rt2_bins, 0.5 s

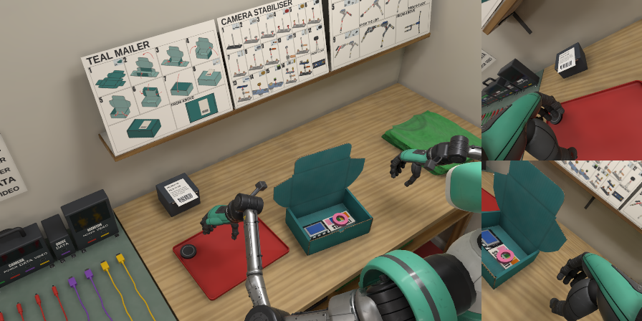R 476 -214 1017, 6 11 -99, 96 27 9, 33, tips 15 23 125, 21 71 126, 4 71 125, -13 72 122, -27 74 109. L 565 378 950, 0 -1 -100, -83 -56 0, 63, tips 15 -8 124, 21 -86 126, 4 -86 125, -13 -86 121, -27 -87 110. Base. Camera -273 661 2019, 69 -29 -66, -40 -92 -2

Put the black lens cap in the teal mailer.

0 128 128 128 128 128 128 166 128 128 128 128 128 128 128 128 128 128 128 128 128 128 128 161 204 114 128 129 189 88 128 128 128 128 128 128 128 128 128 128 128 128 128 128 128 128 128 128
